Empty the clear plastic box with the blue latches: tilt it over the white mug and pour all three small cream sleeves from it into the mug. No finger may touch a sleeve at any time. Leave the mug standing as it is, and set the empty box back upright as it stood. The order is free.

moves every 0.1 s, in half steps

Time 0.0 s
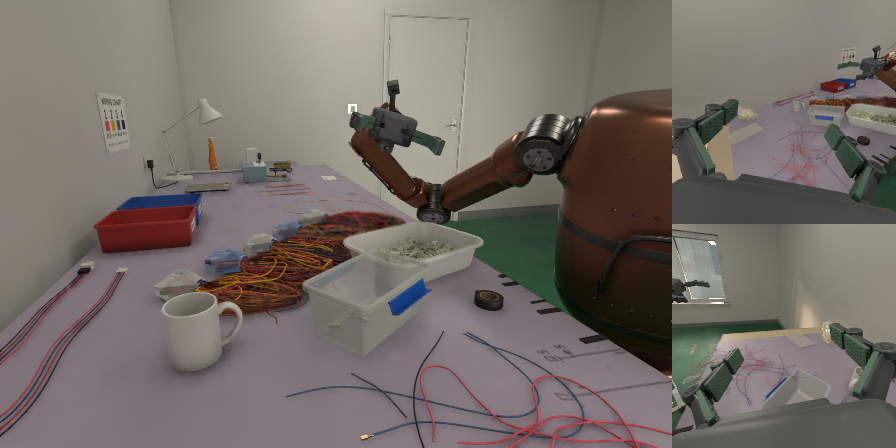C517 R528510423497507400404471501138e573568531 L627504314403507522523538590138e739569318

hold
R501494501 L501494501
R501482501e495494493 L501482501e514474502
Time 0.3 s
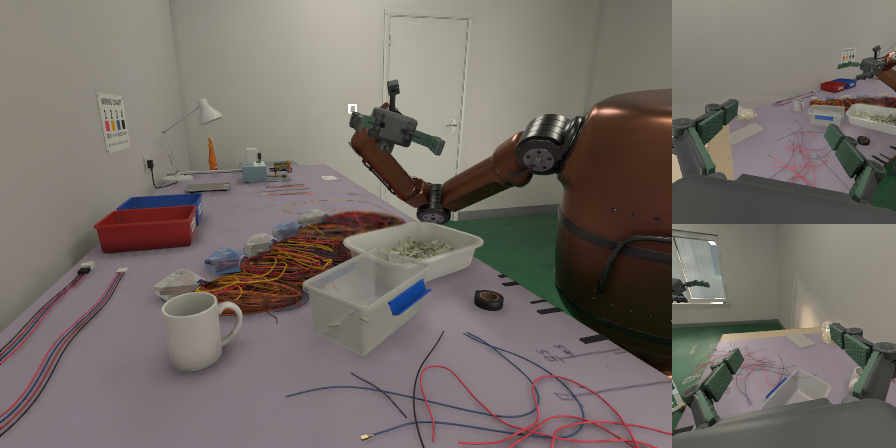C517 R528510423497507400404471501138e573568531 L627503314403507522523538590138e739569318

R503464503e492482488 L503464503e521450503
R502446504499500501500e488468487 L502444504e527428505
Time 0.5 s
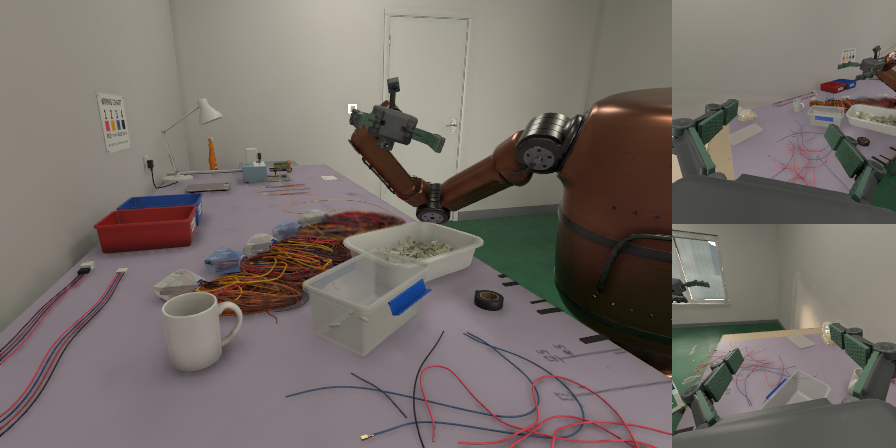C517 R528508423497507400404470501138e572567531 L627501314403507522523538590138e740566318

R502432504e485454490 L503430505499500501500e526416504
R500430503e484446494 L501430501e520416504
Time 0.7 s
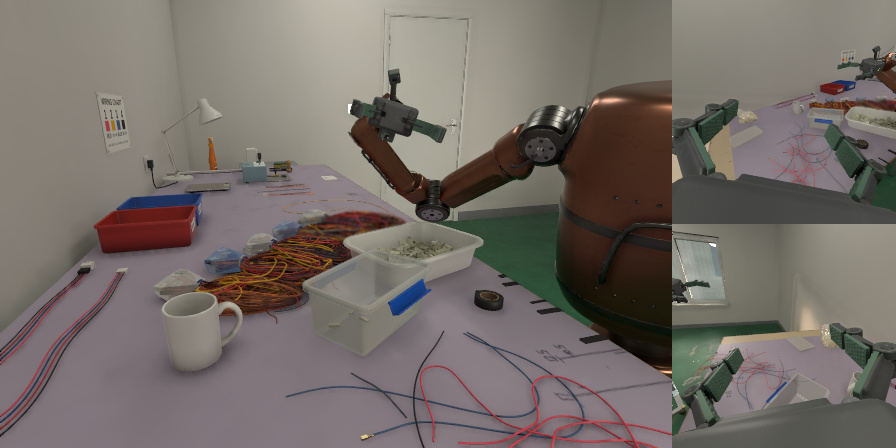C517 R528503424497506400405470501138e571564530 L628496314403507522523538589138e742560318

R500434500e486446495 L500434500e516422506
R501440499e490448496 L501440499e512428508
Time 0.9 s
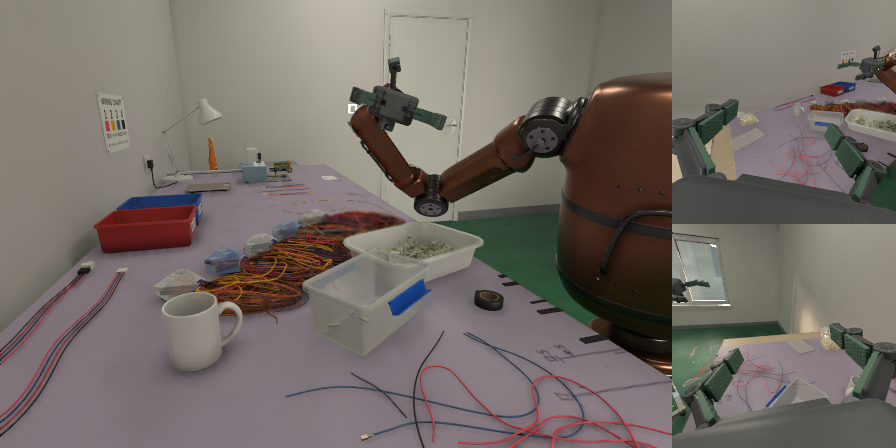C517 R528498424497506400405470501138e570560529 L627491314403507522523539589138e744553319

R501442499e491448495 L500442500e512430508
R500444500e493448496 L500444500e510432509
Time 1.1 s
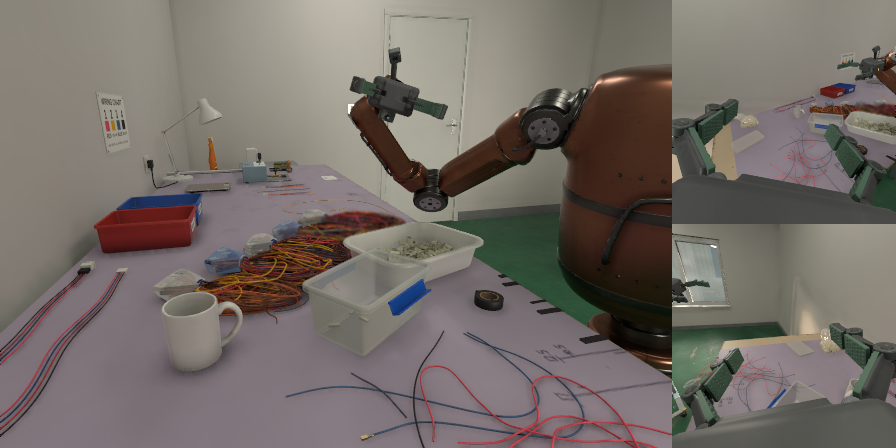C517 R528494423497506400405470501138e569556529 L628487314403507522523539589138e745548319

R500444500e494448498 L500444497e510432509
R500446500e496448496 L501446499e510434509
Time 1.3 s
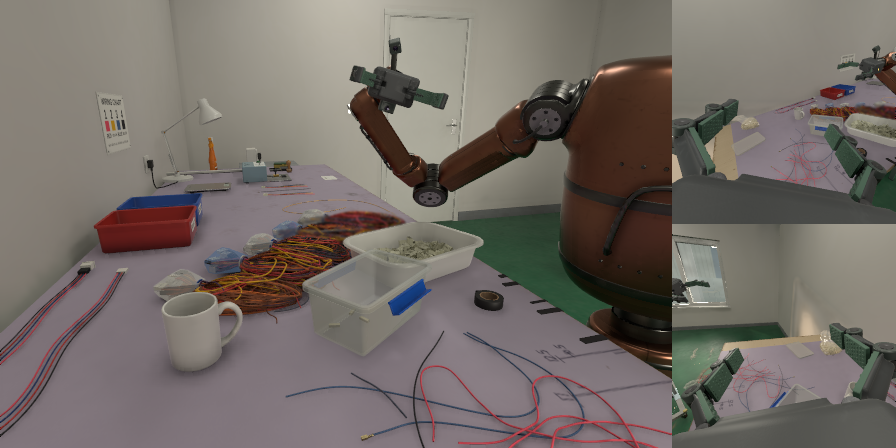C517 R528489423497506400405470501138e569552529 L627482314403507522523539589138e746543320

R500446497e494448495 L500446497501500499500e512432508
R500452497501500499500e498452493 L499454499e512436511
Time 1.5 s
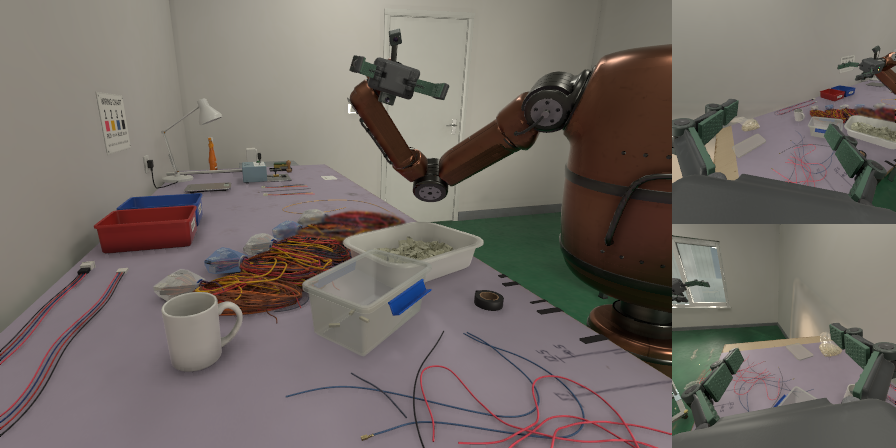C517 R528485423497507400405470501138e568548528 L627478314403507522523539589138e746538320

R499464499e501464493 L499466499e513446512
R499480499e502480494 L499484499e513466509
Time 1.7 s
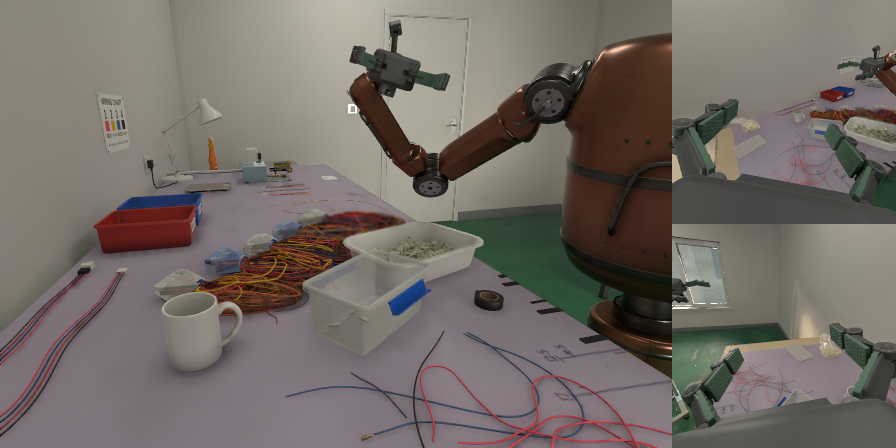C517 R528482423497507400405470501138e568545528 L627475314403507522523538589138e747533321

Le509484505
hold
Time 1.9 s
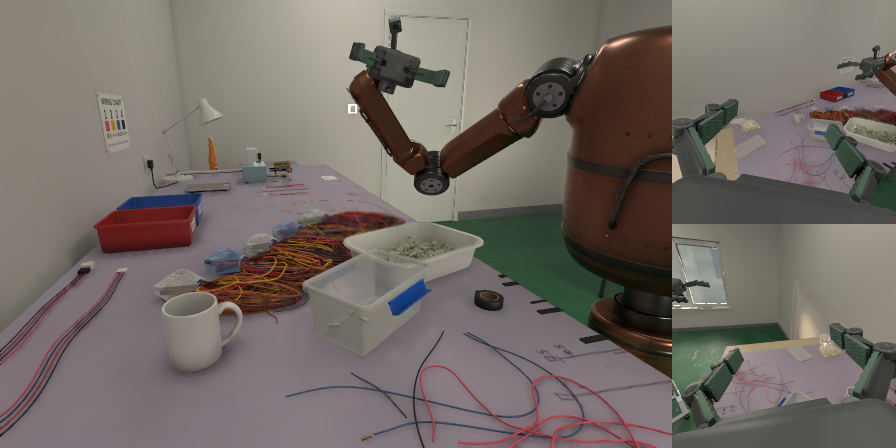C517 R528481423497507400404471501138e569544527 L627474314403507522523538589138e748531322

hold
hold
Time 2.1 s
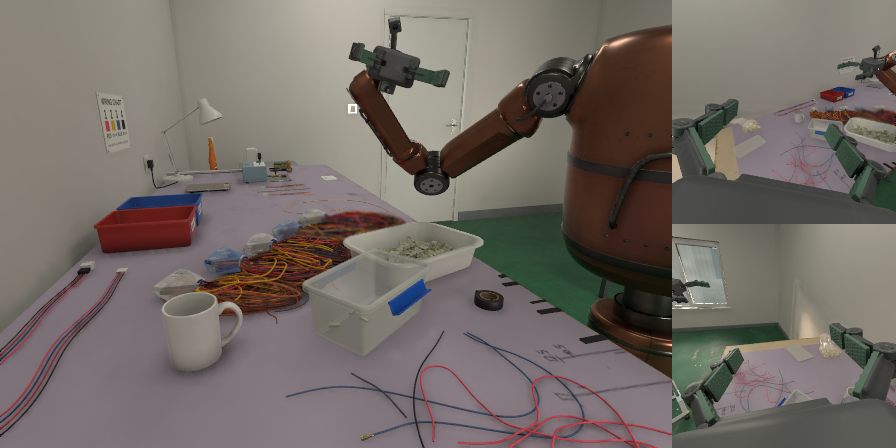C517 R528481423497507400404471501138e569544527 L627474314403507522523538590138e748531322

R491518498505504497460
R477540493509508492460
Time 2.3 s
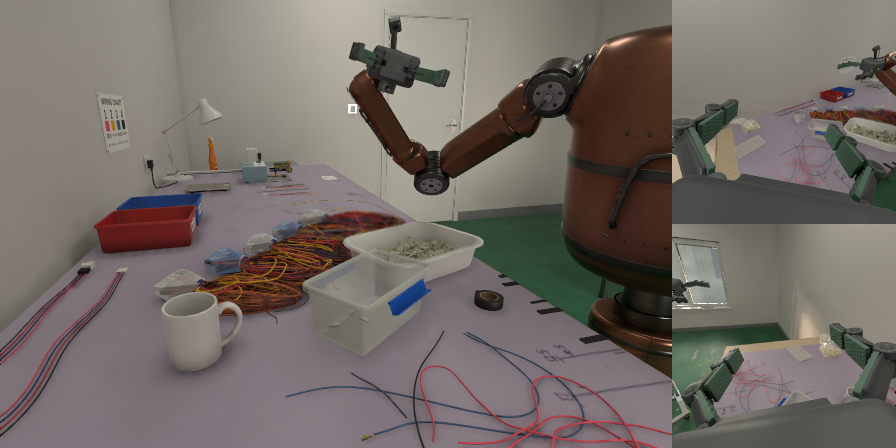C517 R528481423497507400404471501138e569543527 L627474314403507522523538590138e748531322

R458576484519516485460
R442602481526522480460
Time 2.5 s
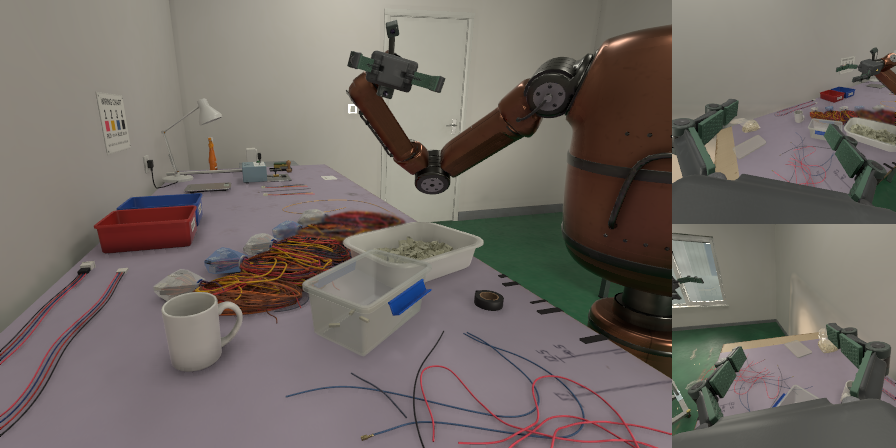C517 R526484422495510401404473502131e570543528 L627474314403507522523538590138e748531322

R435620477531526477460
R433626476535526475466
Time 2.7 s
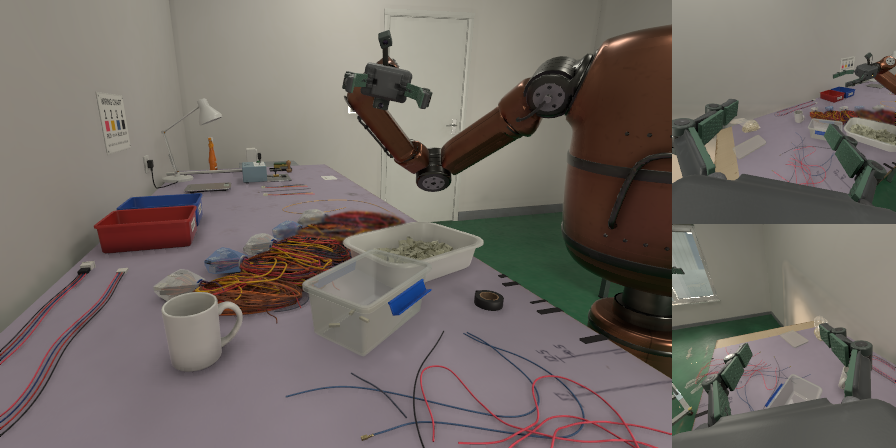C517 R520494420489519403402479507110e571541531 L627474314403507522523538589138e748531322

R435624474537528474500
R436620476535528472500
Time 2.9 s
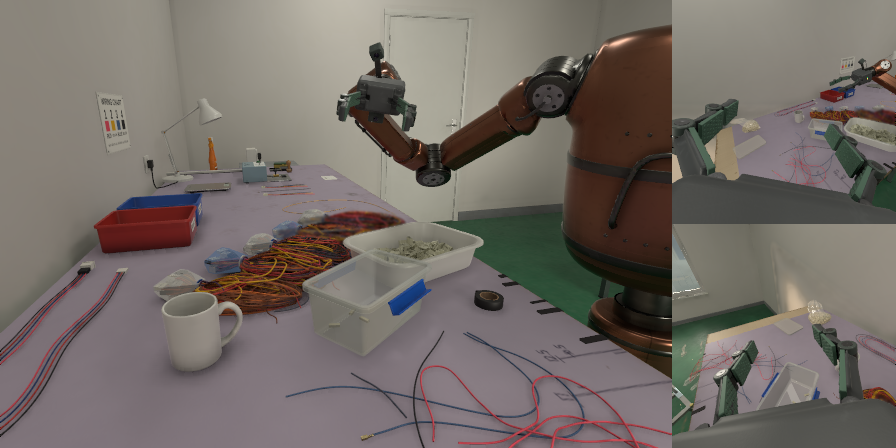C517 R515504418484529406402485512091e570538533 L627474314403507522523538590138e748531322

R440616477537530474500
R445610478537528474500
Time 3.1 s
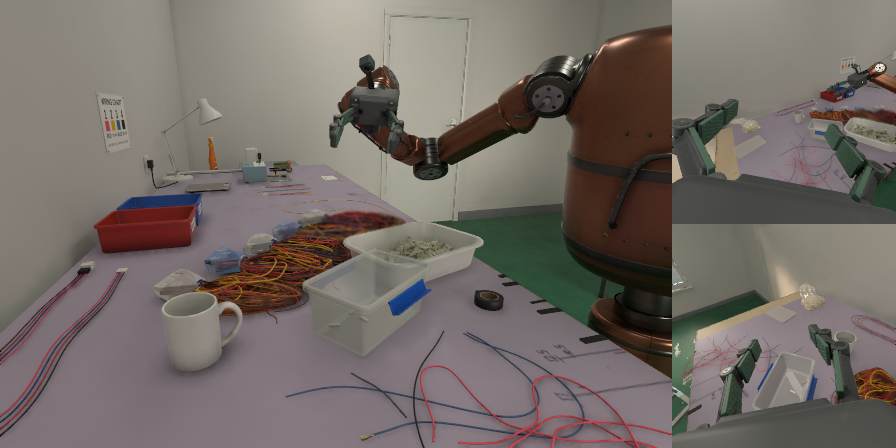C517 R511511416481537409402490517085e568533535 L627474314403507522523538590138e748531322

R449606479537528474500
R453600477537528474500
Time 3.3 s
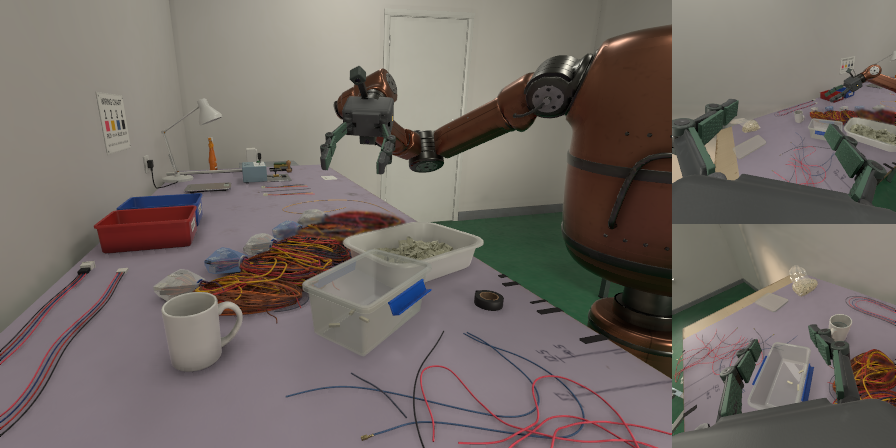C517 R506522414476549416403496525085e564528535 L627474314403507522523538590138e748531322

R456596480537530474500
R460590478537528474500
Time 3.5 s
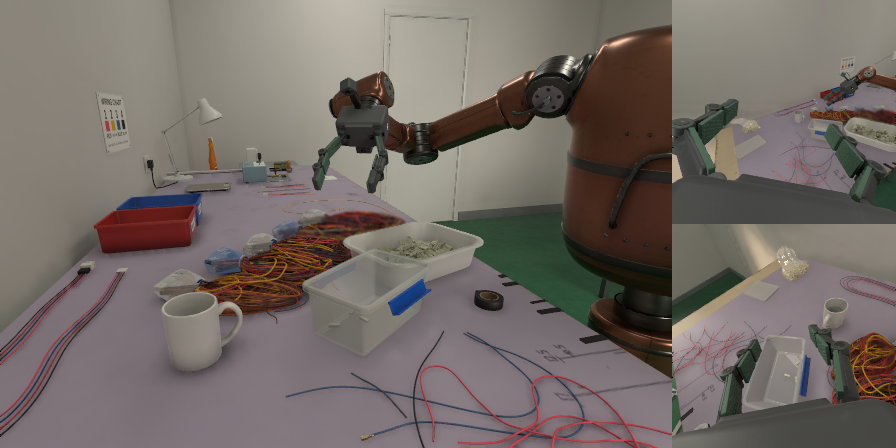C517 R502530412474559423405501532085e559522534 L627474314403507522523538590138e748531322

R463584481535528472500
R468578479535528472500
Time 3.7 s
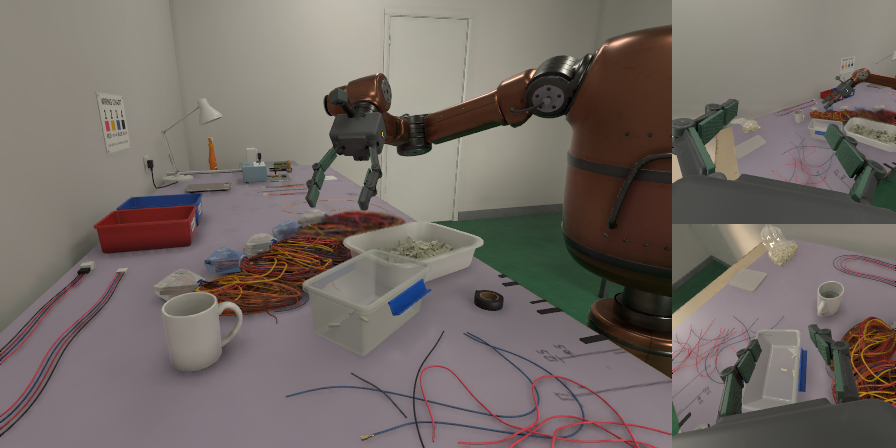C517 R499536411474567431408504539085e553516531 L627474314403507522523538590138e748531322

R471574482537528474500
R475568483535528475500
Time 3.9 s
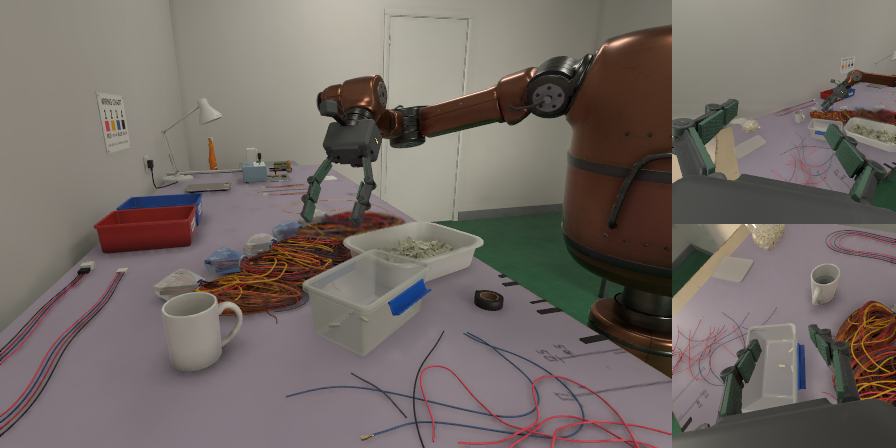C517 R497543409475575440412507546085e547510527 L627474314403507522523538590138e748531322

R479562484535528475500
R484554485532526475500
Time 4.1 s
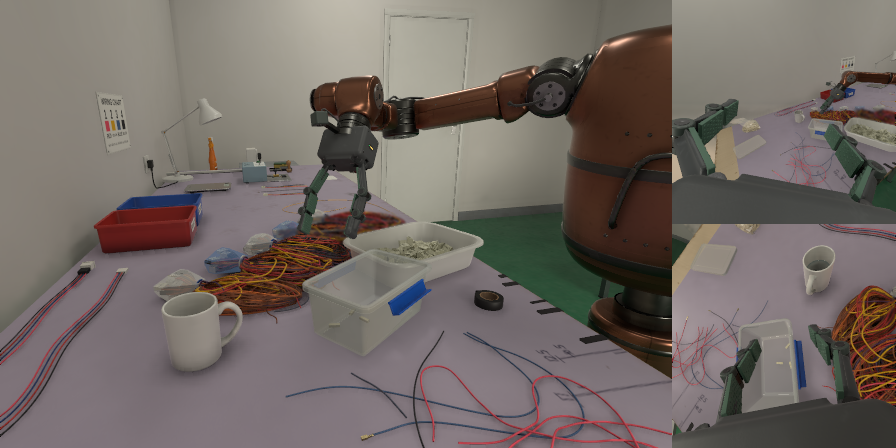C517 R495548408476582449416508554085e542504522 L627474314403507522523538590138e748531322

R487542488527522481500
R491528492520516486500
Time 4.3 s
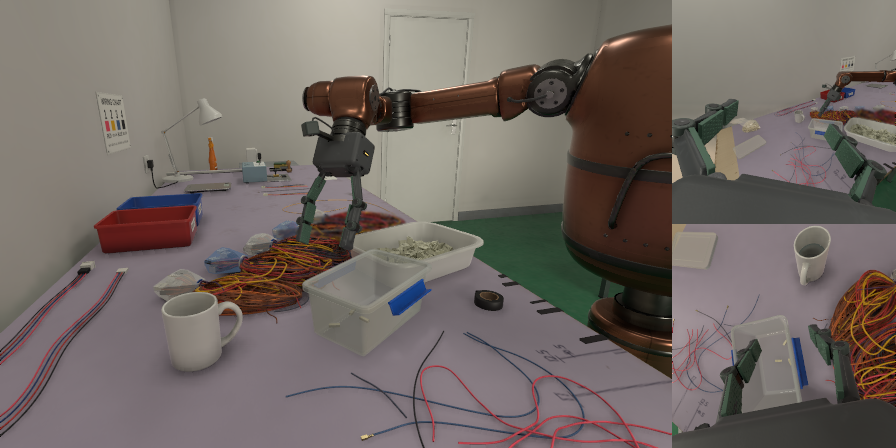C517 R494551407478587456419509558085e537499516 L627474314403507522523538590138e748531322

R496514496512510492500
L501498501
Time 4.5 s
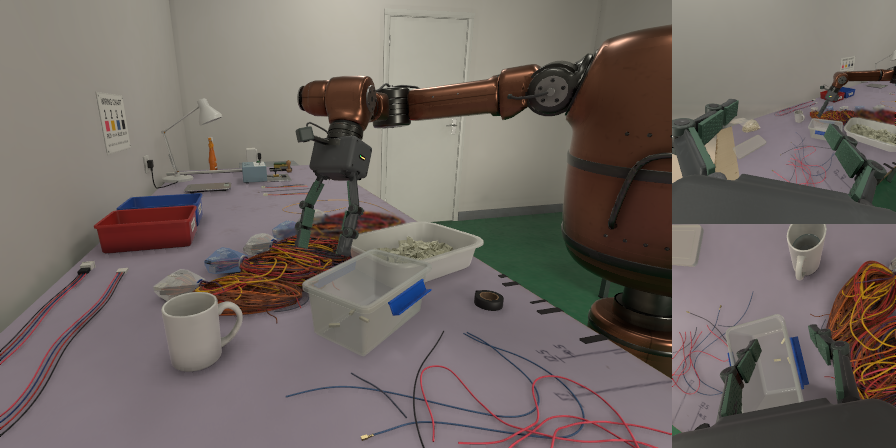C517 R493554406479590462423508563085e535498513 L627474314403507522523538590138e748531322

hold
hold
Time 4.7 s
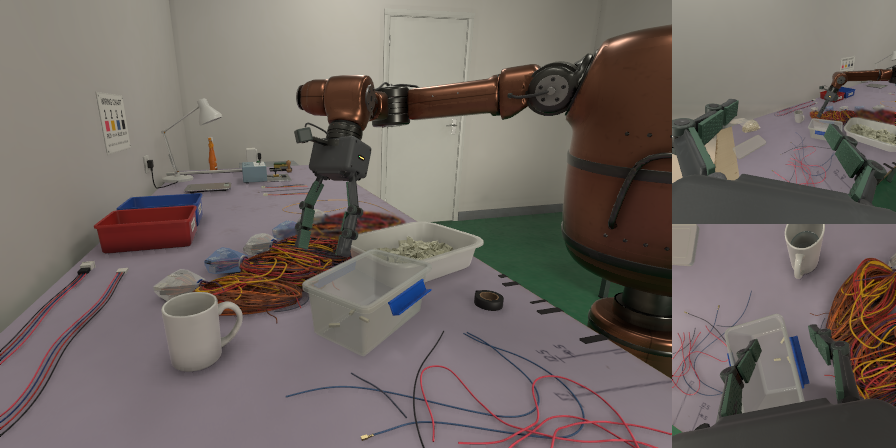C517 R493554406479591463423508564085e535497512 L627474314403507522523538589138e748531322

R501500501
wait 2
R497514495500500500460
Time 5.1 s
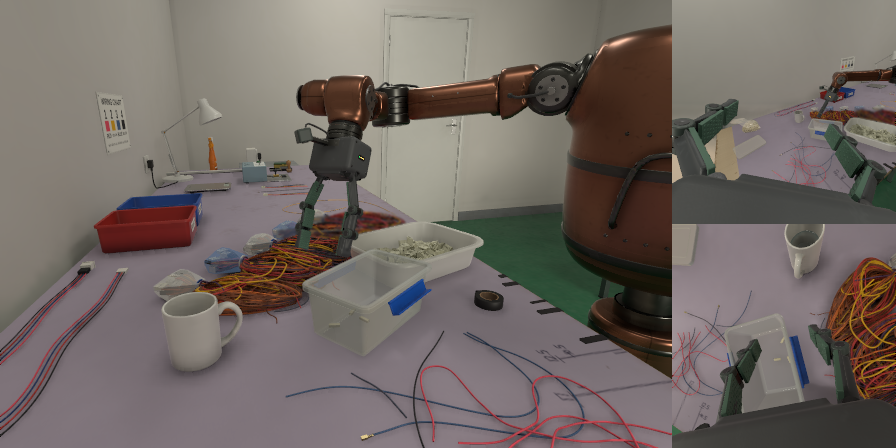C517 R493554406480591463423508564085e535497513 L627474314403507522523538589138e748531322

R492528488500500500460
R487552478500498500460
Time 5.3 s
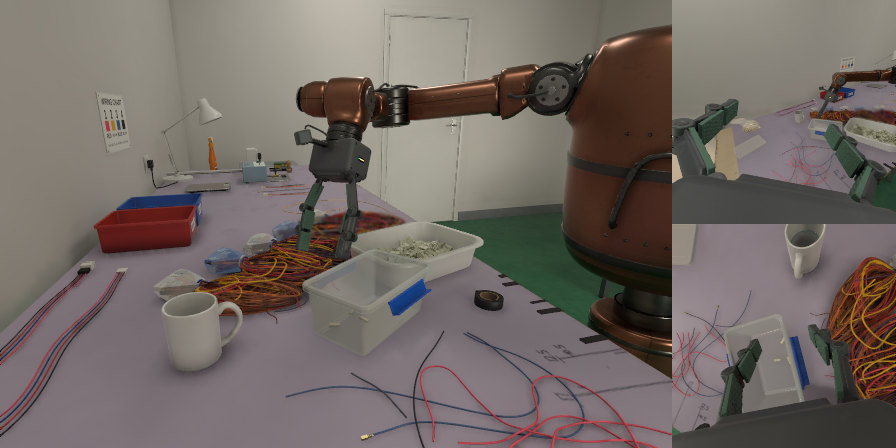C517 R493555406480591463423508564083e535498512 L627473314403507522523538589138e748531322

R484564473500498500460e492552469
R487562475500498500460
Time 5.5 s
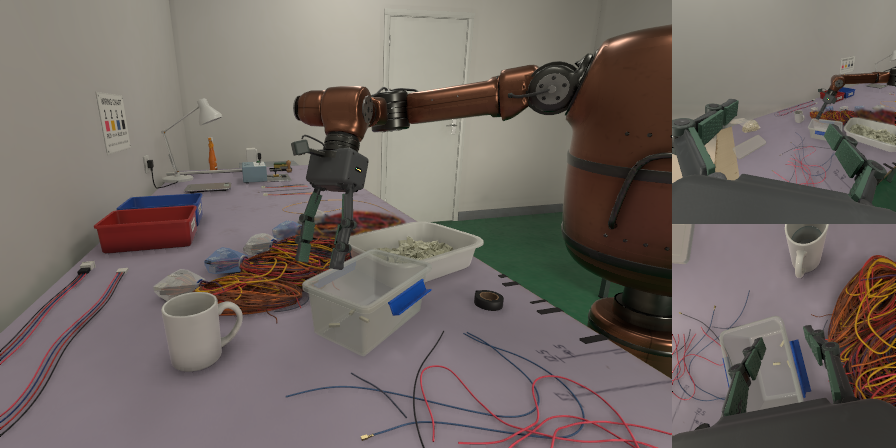C517 R492559404480591464423508564069e534501510 L627474314403507522523538590138e748531322

R492548479499500501460
R495528488499500501460
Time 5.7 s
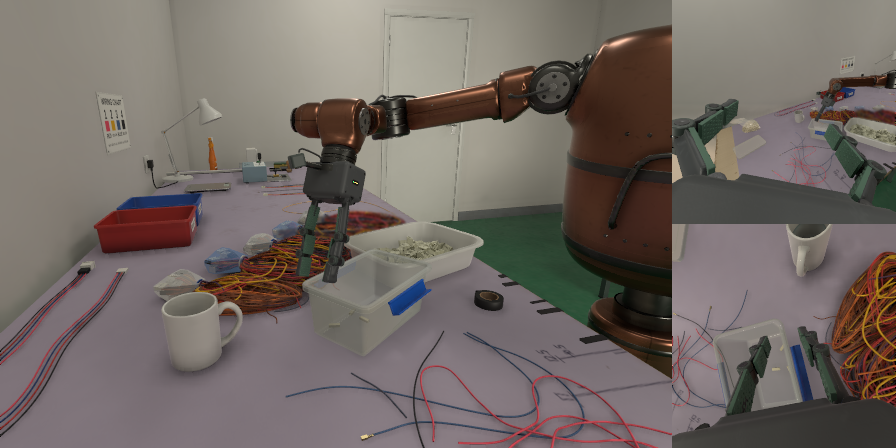C517 R491564402480591464423509563051e534505508 L627474314403507522523538590138e748531322

R497512495499500501460
R499504499500500500462
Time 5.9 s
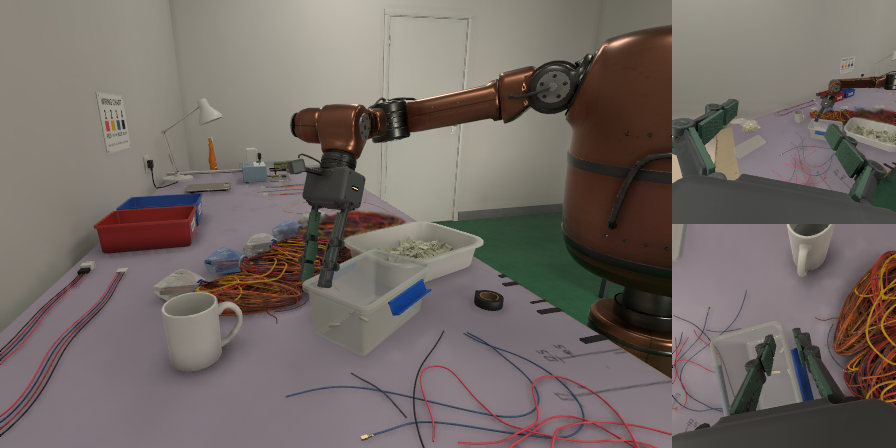C517 R490566401480591463423508563029e534507507 L627473314403507522523538589138e748531322

hold
hold
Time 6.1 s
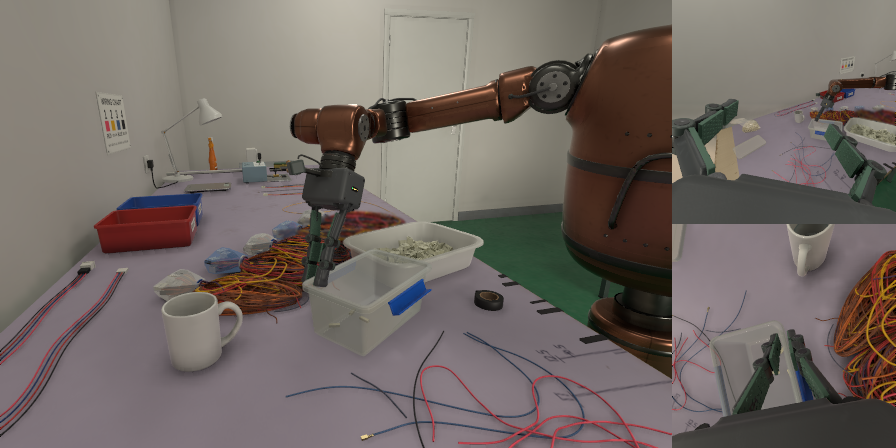C517 R490566401480591463423508563015e534507507 L627473314403507522523538589138e748531322

hold
hold
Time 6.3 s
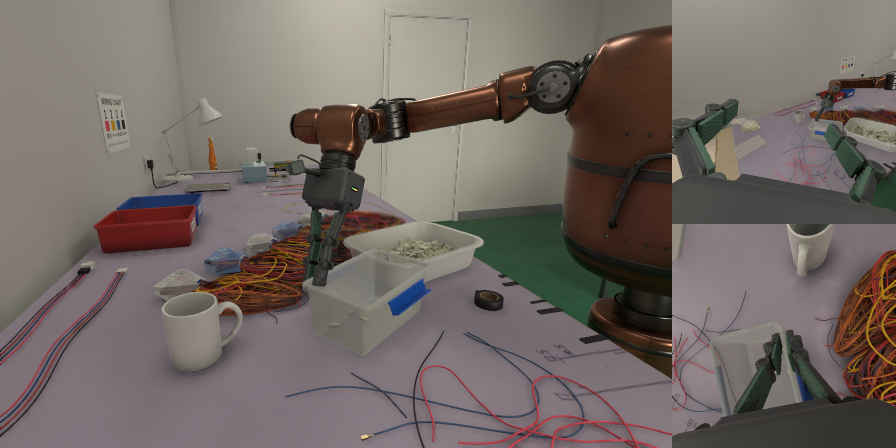C517 R490566401480591463423508563010e534507507 L627474314403507522523538589138e748531322

hold
R500484500
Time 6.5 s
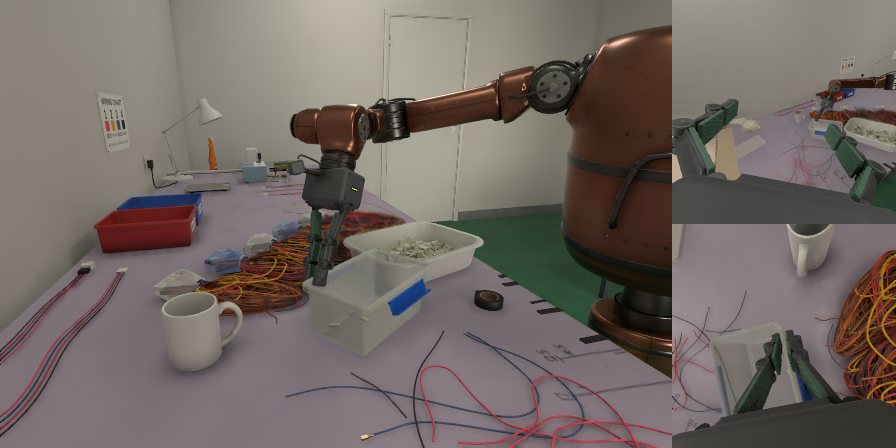C517 R490566401480591463423509563009e534507507 L627474314403507522523538589138e748531322

R500466500
R500430500
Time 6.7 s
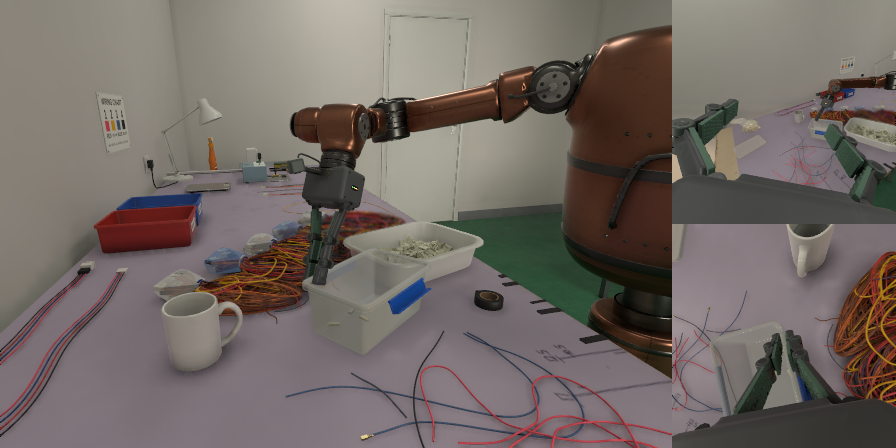C517 R490565401480591463423508563009e533506507 L627474314403507522523538590138e748531322

R500400500
R499374499506496500500
